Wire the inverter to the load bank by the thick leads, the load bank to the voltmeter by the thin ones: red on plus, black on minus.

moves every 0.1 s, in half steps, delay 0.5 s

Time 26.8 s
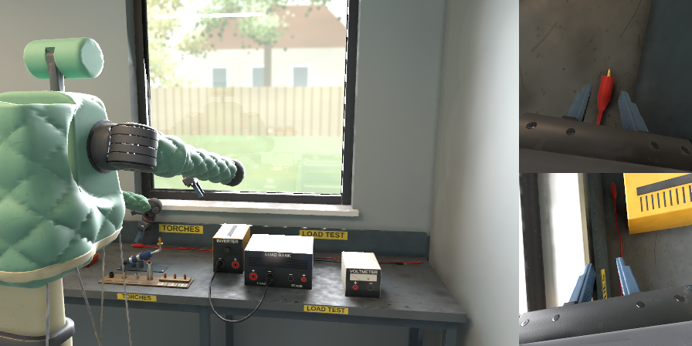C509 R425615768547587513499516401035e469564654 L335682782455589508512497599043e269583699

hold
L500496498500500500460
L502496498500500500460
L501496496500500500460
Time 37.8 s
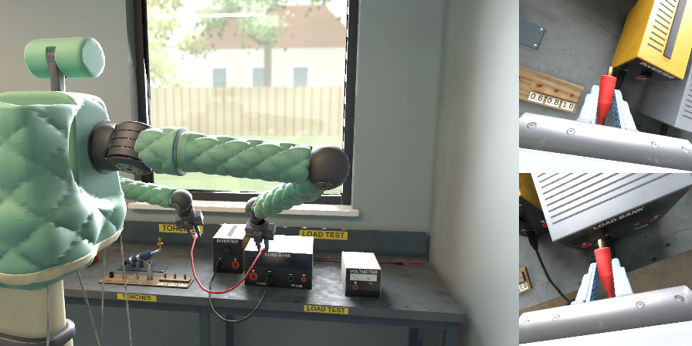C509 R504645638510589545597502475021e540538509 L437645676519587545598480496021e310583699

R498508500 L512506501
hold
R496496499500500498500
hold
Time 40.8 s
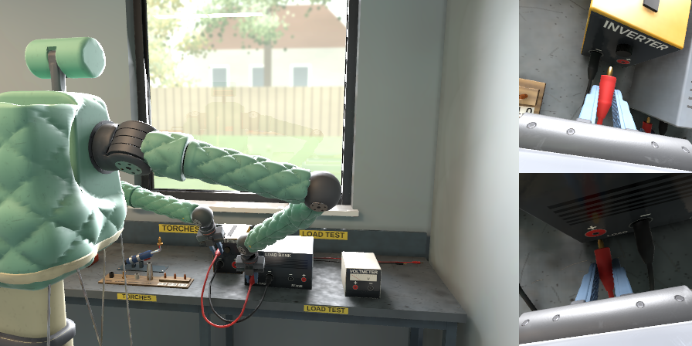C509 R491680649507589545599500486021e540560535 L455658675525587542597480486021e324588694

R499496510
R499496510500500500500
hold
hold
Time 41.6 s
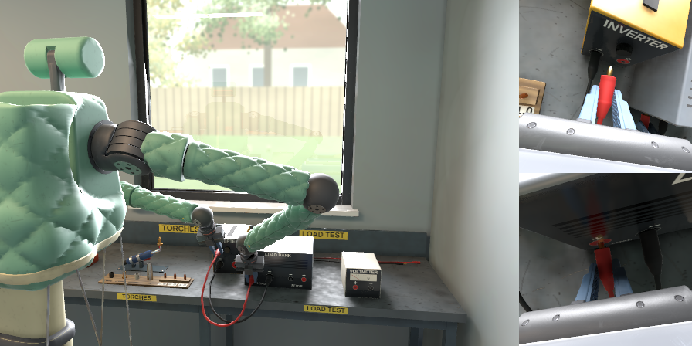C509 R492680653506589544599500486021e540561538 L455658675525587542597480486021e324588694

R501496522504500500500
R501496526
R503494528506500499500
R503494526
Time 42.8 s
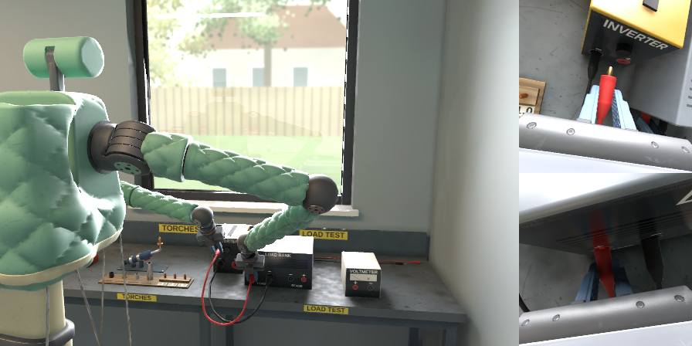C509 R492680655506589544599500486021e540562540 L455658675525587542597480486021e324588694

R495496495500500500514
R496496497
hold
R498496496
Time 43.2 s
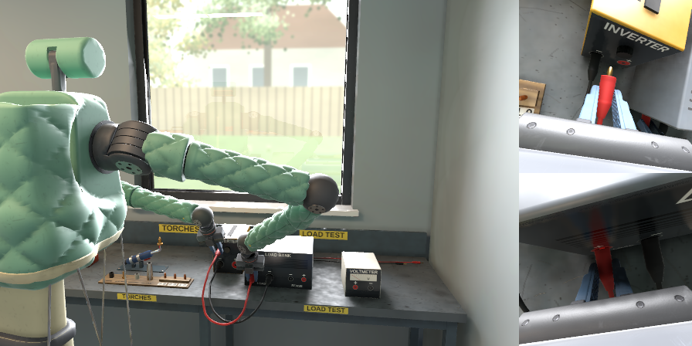C509 R492681655506589545599500486021e540561539 L455659676524587542597480486021e324588694

R498490496 L502502502
R497480490 L508512503
R499466478 L517522504
R504454465 L523532507
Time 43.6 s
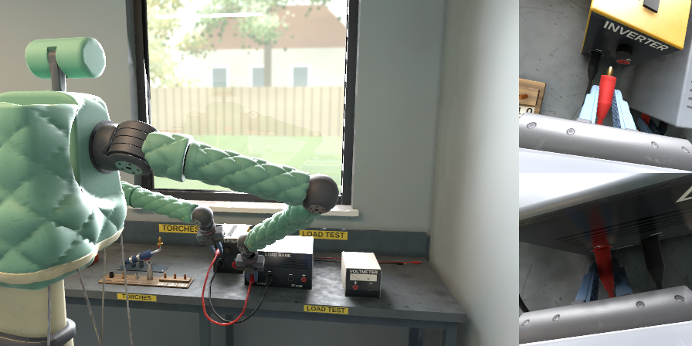C509 R492681655506589545599500485033e540561538 L455658675525587542597480486021e324588694

R518442451 L529540508
R533432442 L533546510
R549430438 L533546510e539530471
R562428434 L533546510
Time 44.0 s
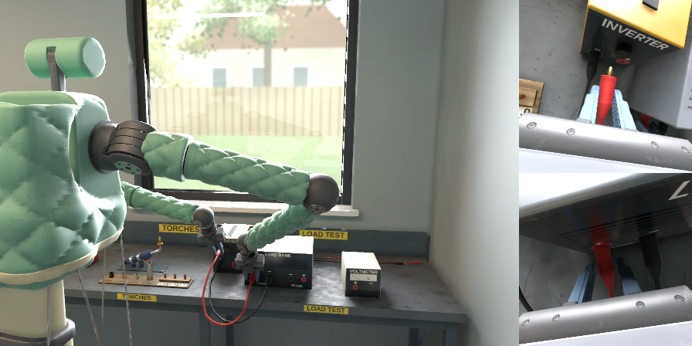C509 R492679654506589545599500485035e540560537 L456660676524587542597480486021e325588694

R561436440 L526538513
R552446449 L522528511498500498500
R538462463 L512518513
R524476479 L506506515
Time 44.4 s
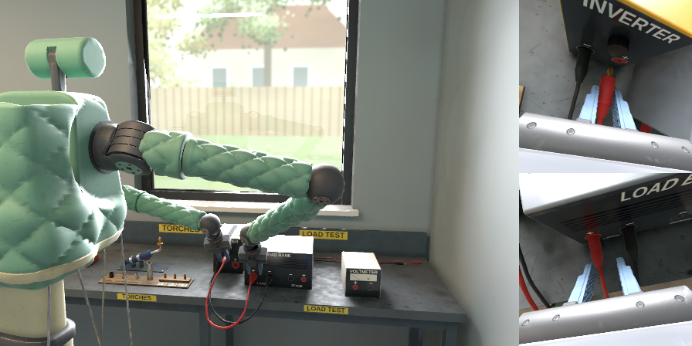C509 R498665643506589545599500485035e541546519 L464671678524587542597480486021e333594689

R511486489 L502500516
L502496514
L499494510
L499496508
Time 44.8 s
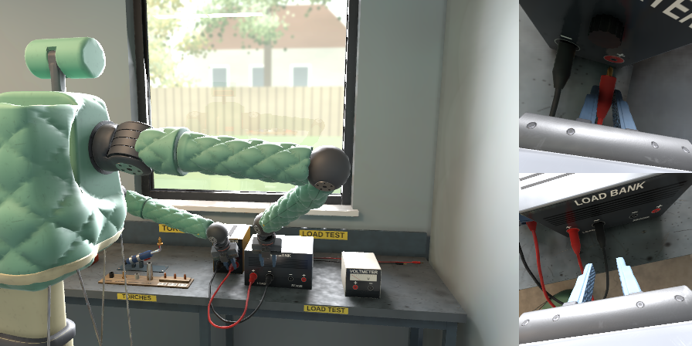C509 R511652630506589545599500485035e539535503 L470679681524588541597479486021e337597685

L499496506
L499494504502500500500
hold
hold
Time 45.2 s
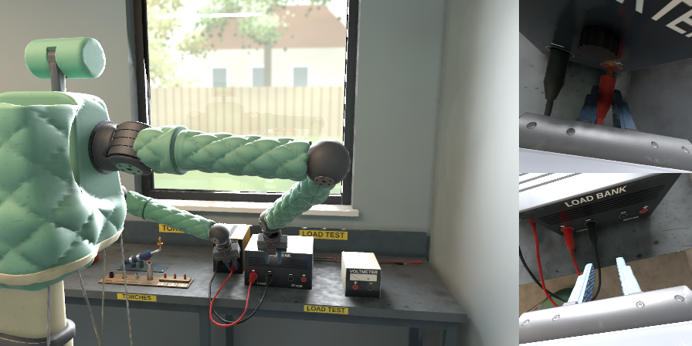C509 R513650628506589545599500486035e538533501 L471680685525588541597479486021e337596685

L499494504
hold
L499496512
L500496518504500500500
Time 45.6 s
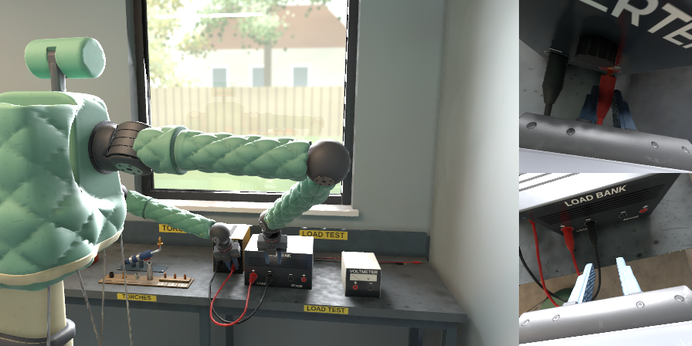C509 R513650628506589545599500485035e538533501 L471680685524588541597480486021e338596686

L498496520
L501496524506500497500
L501496524
L501494526
hold
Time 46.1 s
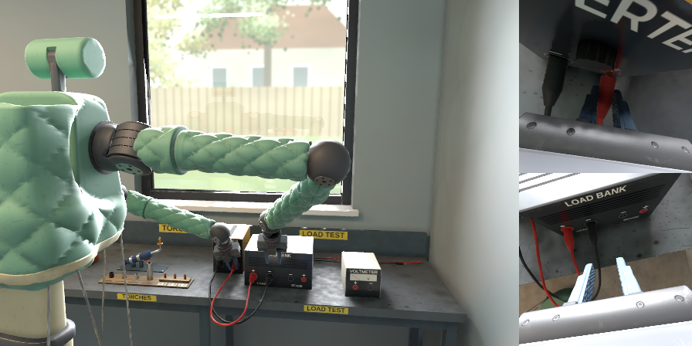C509 R513650628506589545599500485035e538533501 L471680687524588541597480486021e338595686

hold
L499494524506500499500
hold
hold
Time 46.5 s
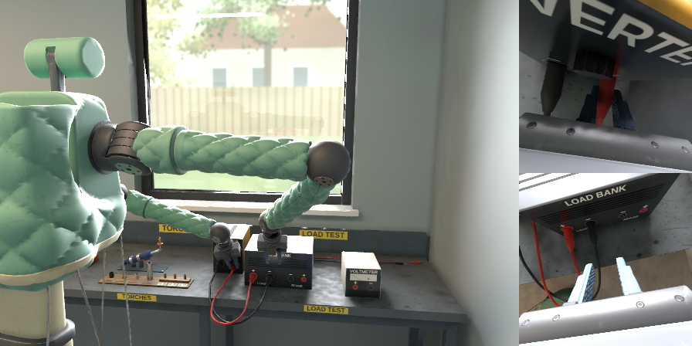C509 R513650628506589545599500485035e538533501 L471680688525588542597479486021e338595686

L498494516504500500500
L497494504502500500500
L496496499
L493496495
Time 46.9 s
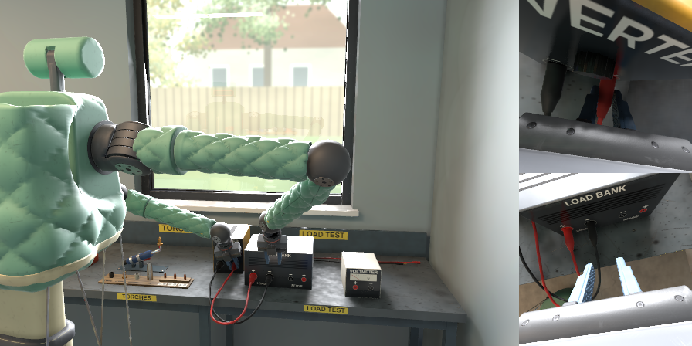C509 R513651628506589545599500485035e538533501 L472680688524588541597480486021e338595686

L493496495
hold
hold
hold
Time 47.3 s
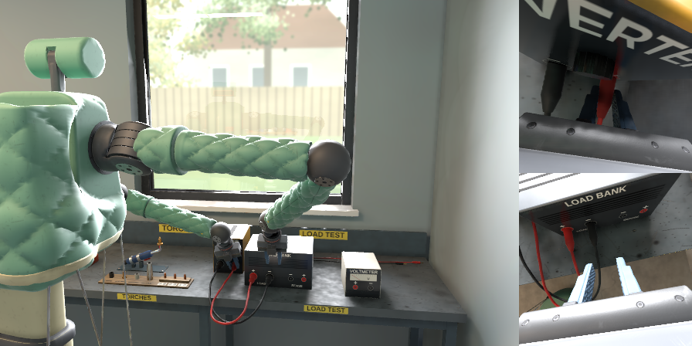C509 R513651629506589545599500486035e538533501 L472680688524588541597480486021e338595686

L496494497500498500514
hold
L498494498
L500496502500500500500
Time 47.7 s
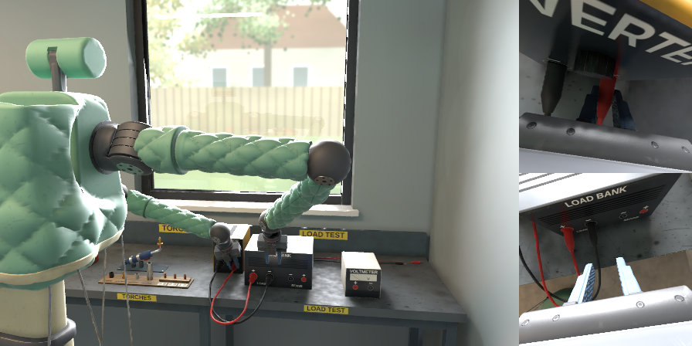C509 R513650628506589545599500485035e538533501 L472680688525587542597479486021e338595686

L500490496
R498498500 L495480489
R497494504498500498500 L490468481500498500500
R496490515498504498489 L485456474500496500489
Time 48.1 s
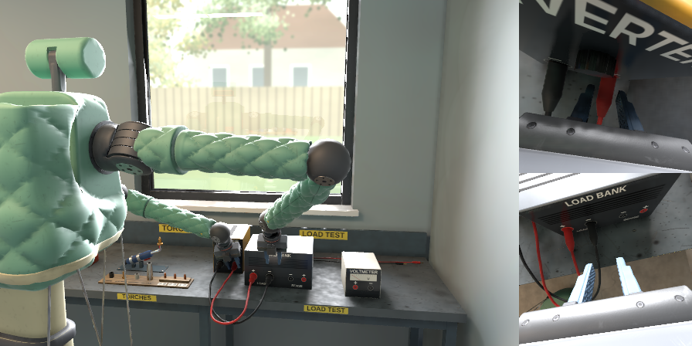C509 R513650628506589545599500485035e538533501 L471680688525587542597479486035e338595686

R494484535498510498500 L473448475498492500500e493494505
R495478557495514495500 L460448483498488502500e483496508
R494470585495522493500 L444450491498482502500
R495468603493526493500e516546611 L437456498498480500500
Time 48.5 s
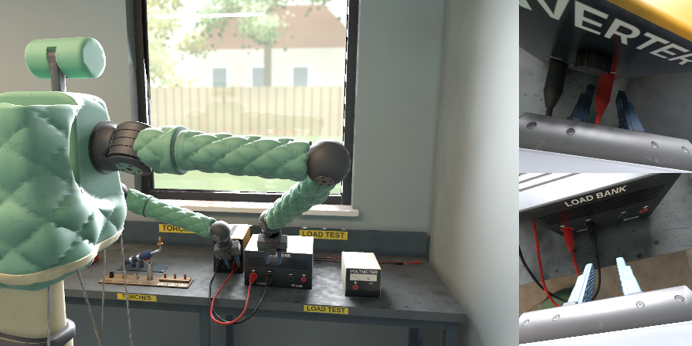C509 R513650629507589545599500486035e538533501 L471676686525587542597479486035e337594687

R494468614493528491500e512546630 L432460504498478500500
R492468618493530489500e507542638 L431462509498476502500
R494474616493530491500 L431462511498476502500
R494478616493530491500 L433464514498476502500
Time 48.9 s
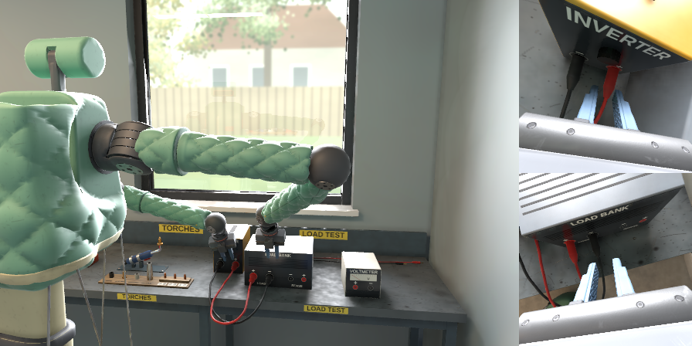C509 R513646641514590541597496474024e541539512 L463665682520588543598480496024e331592690

R494484616493530491500 L438464520498476502500
R494488618493528491500 L441464525498476502500
R494494616493528491500 L443466531498478500500
R492498618493528491500 L448464537500478500500e468498506
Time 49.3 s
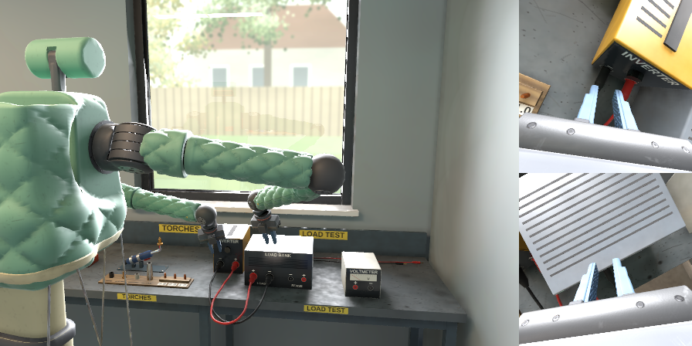C509 R512641668528591530588488454024e542548540 L448657684512589544597481513024e321590694

R492506616493528491500 L451466542500476502500
R492512614493528491500 L455464546500476500500
R492522614493528493500 L458464554500476500500e482474514
R491528610495528493500 L460464555500476500500e489450524
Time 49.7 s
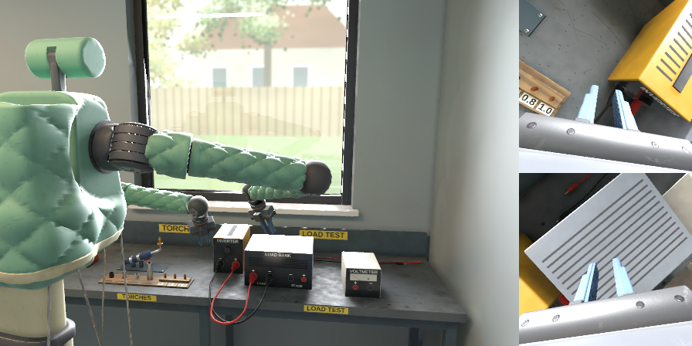C509 R512639694539591517575480437024e537556572 L435650690503590544593482531024e311588697

R492530598495526493500 L466468553500478500500e493452521
R493528577495520493500 L473472544500482500500e495478509
R496522553497514494500 L481478528500488500500
R498514531500508498500 L488484518500494500500
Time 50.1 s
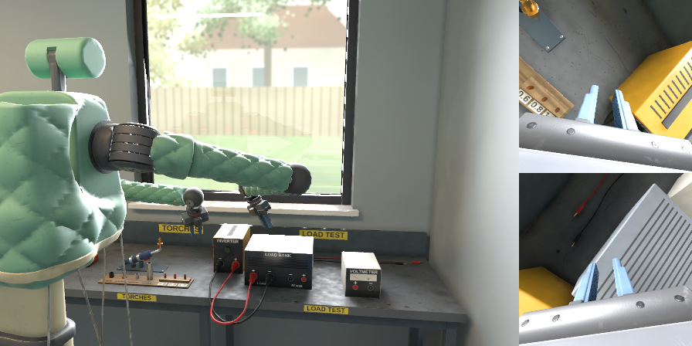C509 R510642720546589502558472424024e523562601 L425643701495590544586482547024e304585699

R499506512502504498500 L493490507500496502500
hold
hold
hold
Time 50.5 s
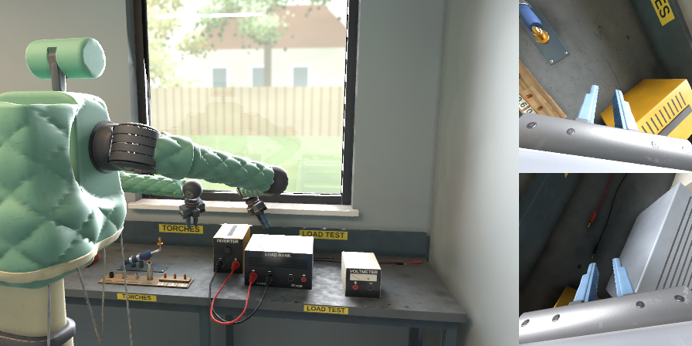C509 R509649738549587491544466417024e510566620 L420638711489590542579482558024e301578702

hold
hold
B500499500
B501496500
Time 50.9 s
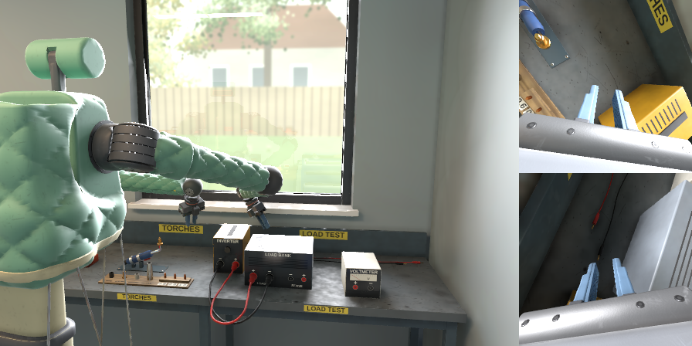C509 R509650741550586490541466416024e505567625 L419637712487590542578483560024e301577703

B503491499
B505486499
B506482499
B508477498
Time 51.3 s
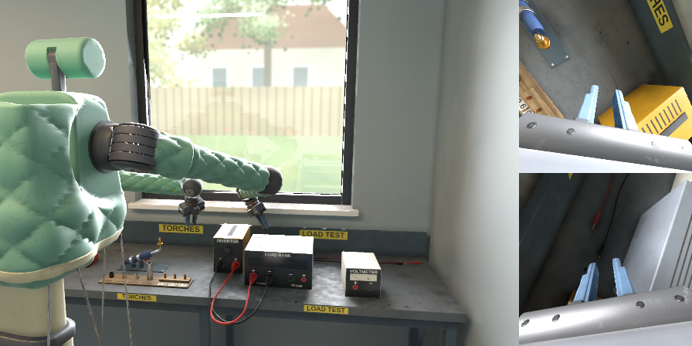C509 R509650741550586490542466416024e505567625 L419637713487590542578483560024e300577703

B509473498
B511469498
B512465497
B513461496
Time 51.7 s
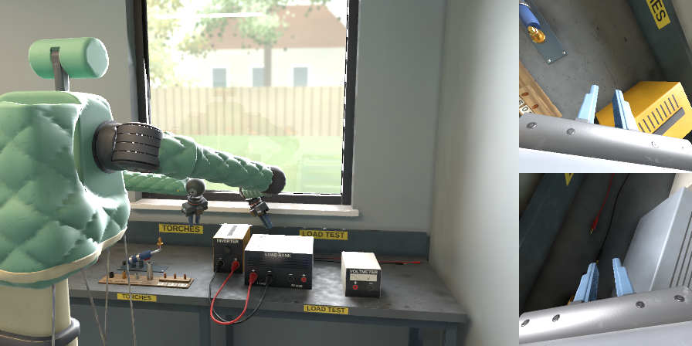C509 R516650740550586490541466416024e511567625 L425637712488590542578483560024e307577703

B514457497
B515455497
B516452496
B516450496
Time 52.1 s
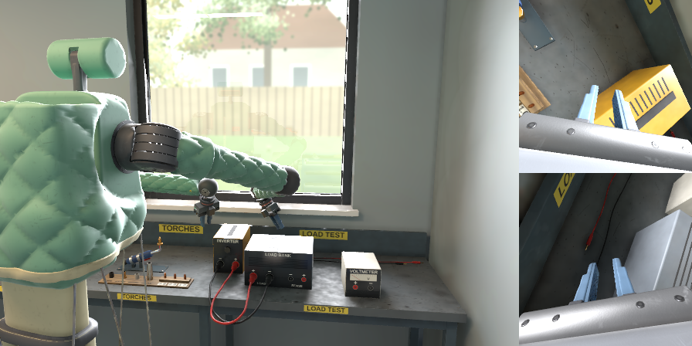C509 R531650739550586489541466415024e526567624 L441637712488590542579483559024e323577703

B517449496
B518447495
B518445495
B518445496
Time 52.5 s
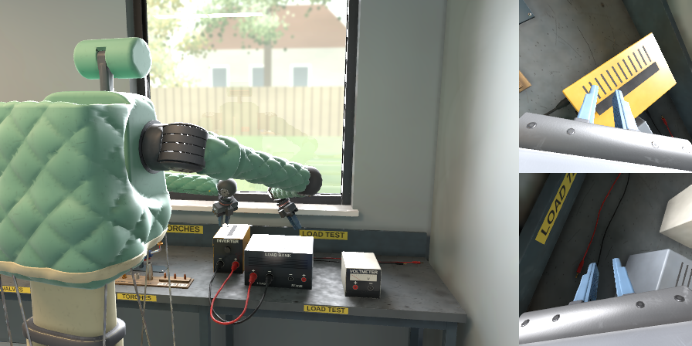C509 R555650737550586489540466415024e548567622 L464637711488590542579483558024e346577704

B518445496
R496494499500500500500 B519444496
B519445496
B518447496
